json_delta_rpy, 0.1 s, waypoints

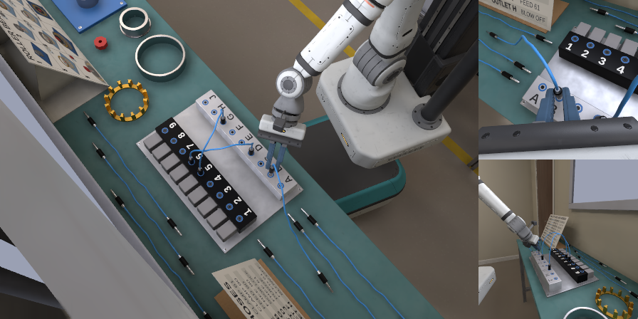R 453 172 97, 40 53 -75, 80 -60 0, 12. Base. Camera 719 547 1195, -16 -35 -92, -93 37 2

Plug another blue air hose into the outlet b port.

{"arm": {"position": {"x": 0.4, "y": -0.4, "z": -5.8}, "rotation": {"roll": 0.0, "pitch": -0.1, "yaw": 0.0}, "grip": 0.00}, "base": {"forward": 0.6, "left": 0.0, "turn_left": 0.0}}
